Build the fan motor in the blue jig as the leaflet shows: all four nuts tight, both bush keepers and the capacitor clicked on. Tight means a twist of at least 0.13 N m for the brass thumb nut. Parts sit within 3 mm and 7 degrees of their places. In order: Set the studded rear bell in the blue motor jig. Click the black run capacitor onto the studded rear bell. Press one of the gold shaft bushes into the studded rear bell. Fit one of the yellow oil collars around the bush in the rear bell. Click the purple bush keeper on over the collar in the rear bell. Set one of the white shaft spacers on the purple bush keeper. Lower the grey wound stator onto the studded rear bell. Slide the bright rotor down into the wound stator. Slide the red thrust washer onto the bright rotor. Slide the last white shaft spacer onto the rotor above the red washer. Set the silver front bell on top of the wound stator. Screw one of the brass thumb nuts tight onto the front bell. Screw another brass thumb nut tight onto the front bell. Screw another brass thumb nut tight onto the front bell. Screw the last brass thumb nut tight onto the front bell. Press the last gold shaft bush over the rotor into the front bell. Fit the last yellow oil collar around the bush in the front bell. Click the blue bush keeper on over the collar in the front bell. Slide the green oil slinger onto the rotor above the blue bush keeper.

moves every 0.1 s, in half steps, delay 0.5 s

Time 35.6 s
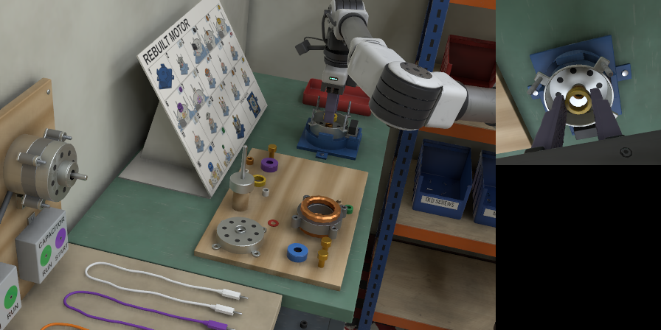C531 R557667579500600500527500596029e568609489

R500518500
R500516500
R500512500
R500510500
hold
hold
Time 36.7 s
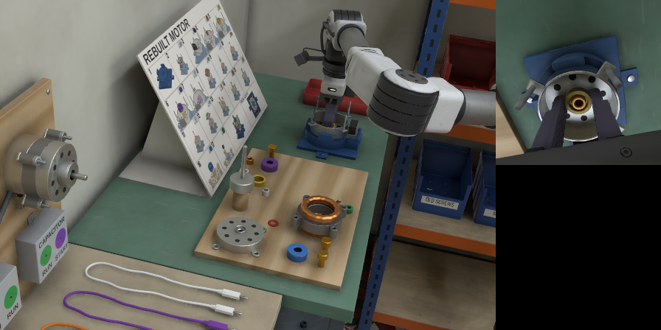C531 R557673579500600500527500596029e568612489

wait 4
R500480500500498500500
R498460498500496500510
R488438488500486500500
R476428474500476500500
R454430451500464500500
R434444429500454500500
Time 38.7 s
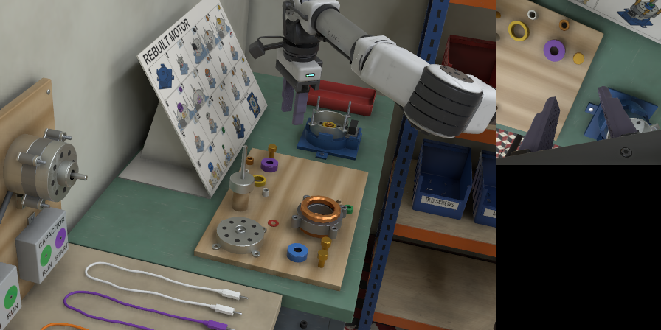C531 R531655550500600500463500593047e579604474

R500520502
R500506500500498500500
hold
hold
R500512500
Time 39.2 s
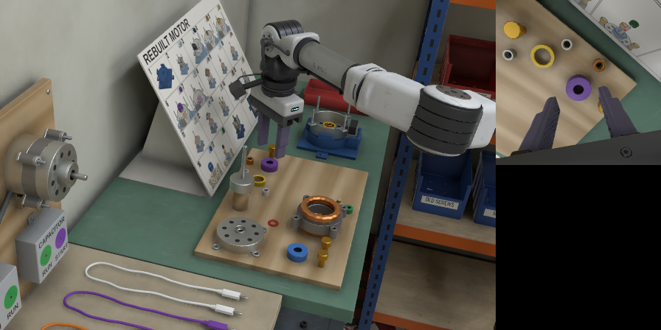C531 R523670542500600500442500582047e579610471

R502524502
R502528502
R500520500
R500512500
R500508500
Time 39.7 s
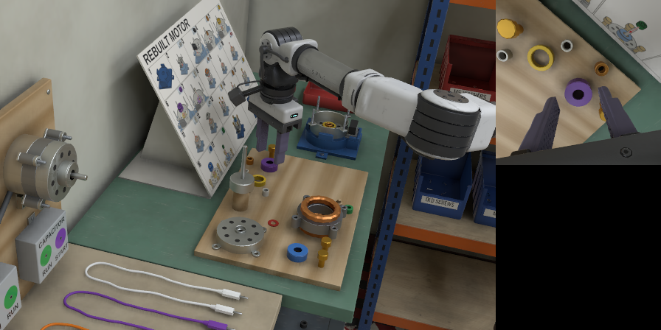C531 R523672542500600500441500581047e579611471

hold
hold
R500500500500500500479
hold
hold
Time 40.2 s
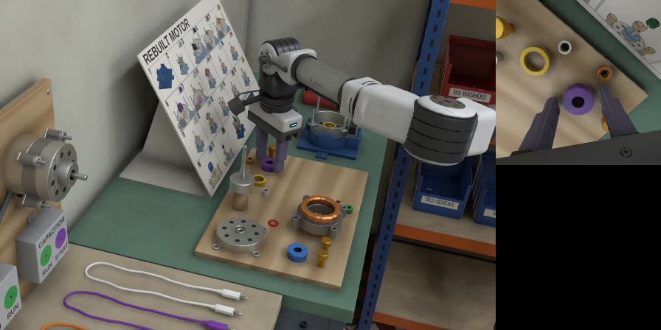C531 R524677542500600500441500581047e578614470

hold
hold
hold
hold
hold
R500480500
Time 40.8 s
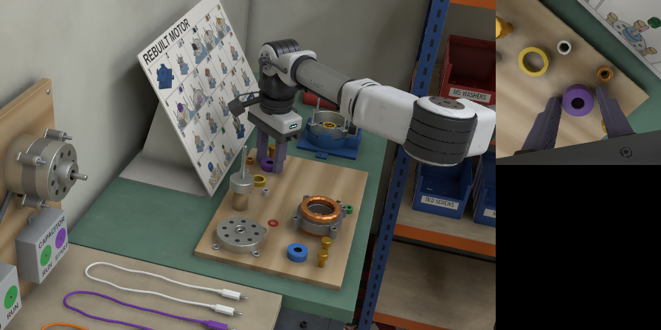C531 R524678542500600500441500581036e578614471

R500458502
R505432507500502500500
R515418518500504500500
R534412537500504500500
R554416558500504500500
R571438578500506500500
R583464590500506500500
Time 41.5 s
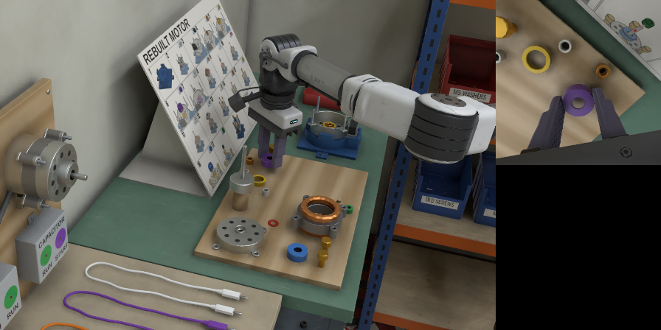C531 R524674542500600500441500581034e579612471

R586488594500506500500
R583504590500506500500
R573524579500506498500
R561538565
R542548546502502500500e483508531
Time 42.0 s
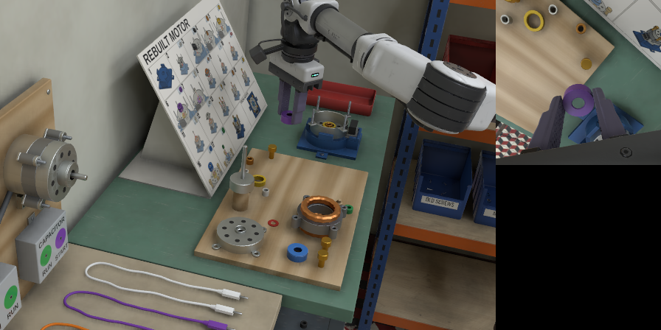C531 R534654553499600500444499583034e579601475

R525552528502502500500
R512546512
R505534503500502500500
R500518500
hold
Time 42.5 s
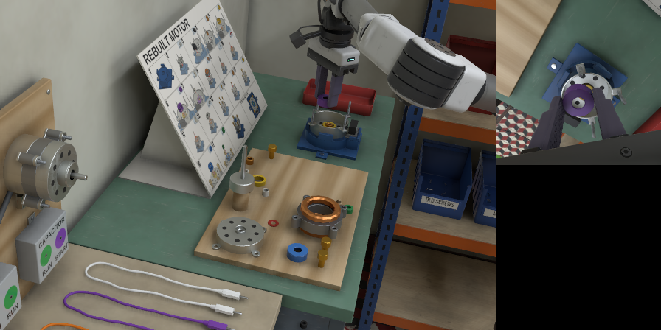C531 R554656575499600499448500586034e573598487

hold
R500500500
R500502500
R500506500
R500512498
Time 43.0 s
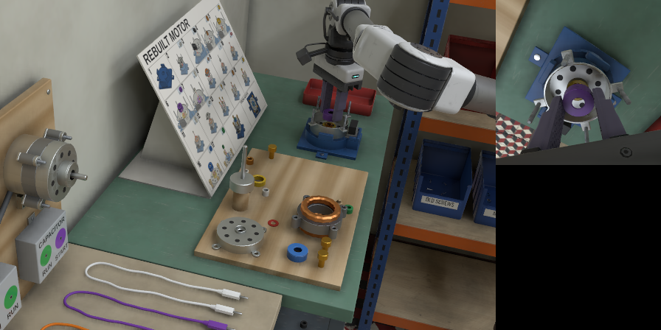C531 R557666579499600500450500586034e570601490

R500516498
R500520500
R500520500
R500518500
R500512500
R500508500
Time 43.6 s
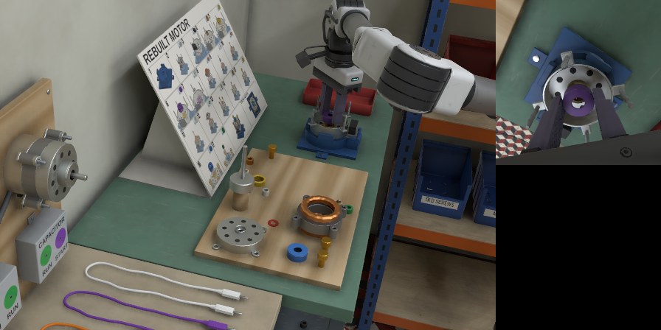C531 R557668579499600500450500586034e570602490

R500504500
hold
hold
R500502500500500500510
R500502500500500500507
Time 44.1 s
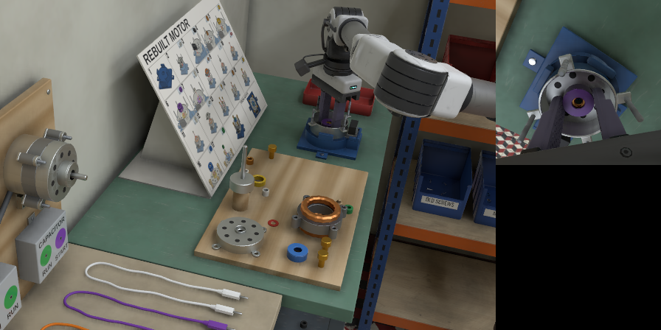C531 R557672579499600500450500586034e569604490

hold
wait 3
R500494500
R500484500
R500480500
hold
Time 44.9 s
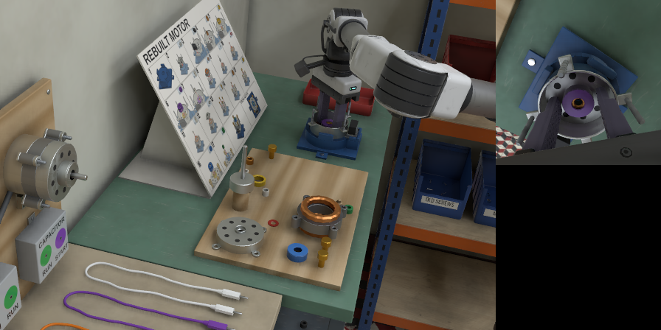C531 R557672579499600500450499586041e569604490

R500496500
hold
R500500500500500500477
hold
hold
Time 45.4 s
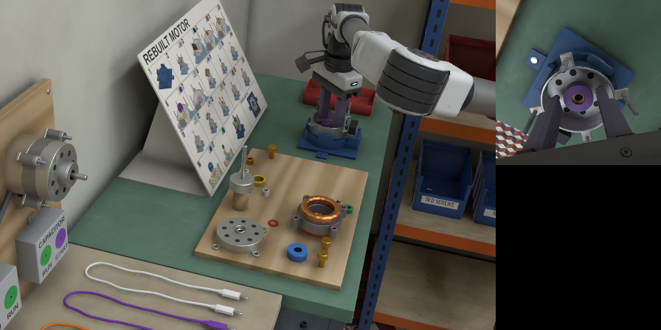C531 R557670579499600500450499586041e570603490

hold
hold
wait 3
R500502500
R500506500
R500510500
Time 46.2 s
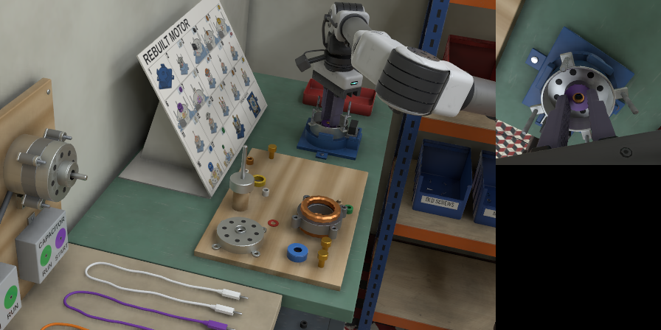C531 R557669579499600500450500586018e570603490

R500514500
R500520500
R500526500
R500532500
R500536500
R498536500
hold
